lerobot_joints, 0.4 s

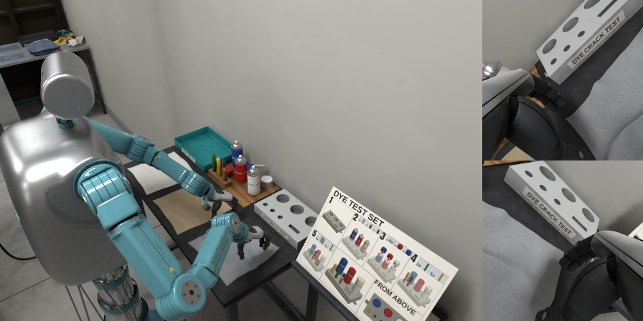R joints 9 49 -31 113 19 -62 46, 418 -293 60, -2 0 -100, 100 -4 -2, 71, tips 15 6 124, 21 91 125, 4 94 125. L joints 53 -3 -86 76 14 -78 82, 443 -87 61, -2 0 -100, -100 4 2, 70, tips 15 -6 124, 21 -89 125, 4 -93 125. Torso joints 440. Base. Camera -84 -980 1038, 47 67 -57, 80 -59 -4
{"right_j1.pos": 9.0, "right_j2.pos": 48.6, "right_j3.pos": -31.3, "right_j4.pos": 112.6, "right_j5.pos": 19.3, "right_j6.pos": -62.1, "right_j7.pos": 45.7, "right_grip.pos": 74, "right_thumb_x.pos": 15.0, "right_thumb_y.pos": 5.8, "right_thumb_z.pos": 124.3, "right_index_x.pos": 20.9, "right_index_y.pos": 91.0, "right_index_z.pos": 125.1, "right_middle_x.pos": 4.2, "right_middle_y.pos": 93.6, "right_middle_z.pos": 125.0, "left_j1.pos": 52.6, "left_j2.pos": -2.6, "left_j3.pos": -86.1, "left_j4.pos": 75.6, "left_j5.pos": 14.4, "left_j6.pos": -78.3, "left_j7.pos": 81.8, "left_grip.pos": 73, "left_thumb_x.pos": 15.4, "left_thumb_y.pos": -5.8, "left_thumb_z.pos": 124.4, "left_index_x.pos": 21.0, "left_index_y.pos": -88.8, "left_index_z.pos": 125.4, "left_middle_x.pos": 3.9, "left_middle_y.pos": -93.3, "left_middle_z.pos": 125.2, "t1.pos": 439.9, "forward.pos": 0.0, "left.pos": 0.0, "turn_left.pos": 0.0}

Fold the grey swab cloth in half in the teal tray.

{"right_j1.pos": 3.3, "right_j2.pos": 51.1, "right_j3.pos": -30.1, "right_j4.pos": 116.8, "right_j5.pos": 16.3, "right_j6.pos": -60.1, "right_j7.pos": 48.2, "right_grip.pos": 50, "right_thumb_x.pos": 14.9, "right_thumb_y.pos": 15.3, "right_thumb_z.pos": 124.3, "right_index_x.pos": 21.0, "right_index_y.pos": 78.0, "right_index_z.pos": 125.2, "right_middle_x.pos": 4.2, "right_middle_y.pos": 79.2, "right_middle_z.pos": 125.3, "left_j1.pos": 49.9, "left_j2.pos": -2.0, "left_j3.pos": -87.8, "left_j4.pos": 81.2, "left_j5.pos": 10.6, "left_j6.pos": -83.2, "left_j7.pos": 85.5, "left_grip.pos": 52, "left_thumb_x.pos": 15.4, "left_thumb_y.pos": -14.7, "left_thumb_z.pos": 124.4, "left_index_x.pos": 21.0, "left_index_y.pos": -79.2, "left_index_z.pos": 125.6, "left_middle_x.pos": 3.9, "left_middle_y.pos": -80.3, "left_middle_z.pos": 125.3, "t1.pos": 439.9, "forward.pos": 0.0, "left.pos": 0.0, "turn_left.pos": 0.0}
